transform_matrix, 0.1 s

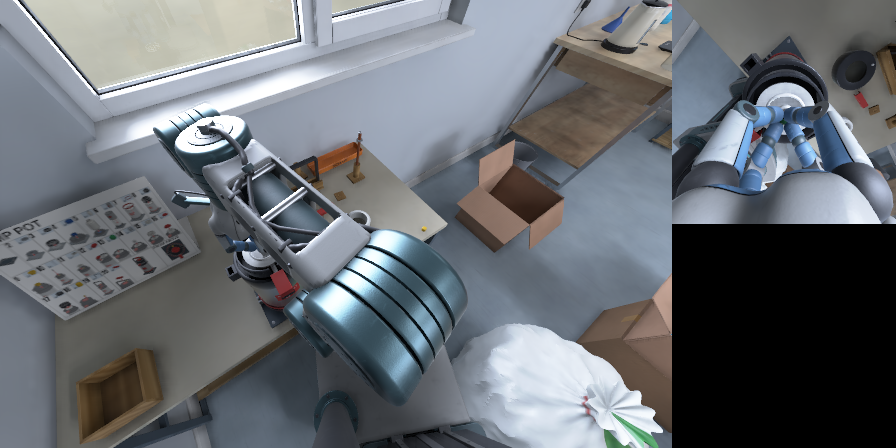R 278 287 330, 0 0 -100, 53 -85 0, 8, tips 0 -14 157, 12 0 157, 0 13 157, -15 0 157. Base. Camera 9 153 785, 53 -8 -84, -14 -99 0
matrix: 0.848 0.529 0.000 0.278 0.529 -0.848 -0.002 0.287 0.000 0.002 -1.000 0.330; gripper: 0.008; thumb: 0.000 -0.014 0.157; index: 0.012 0.000 0.157; middle: 0.000 0.013 0.157; ring: -0.015 0.000 0.157
base: 0.000 0.000 0.000

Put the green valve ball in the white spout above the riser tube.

matrix: 0.848 0.530 0.000 0.278 0.530 -0.848 0.000 0.286 0.000 0.000 -1.000 0.330; gripper: 0.000; thumb: 0.000 -0.008 0.155; index: 0.004 0.000 0.152; middle: 0.000 0.004 0.152; ring: -0.007 0.000 0.153
base: 0.000 0.000 0.001
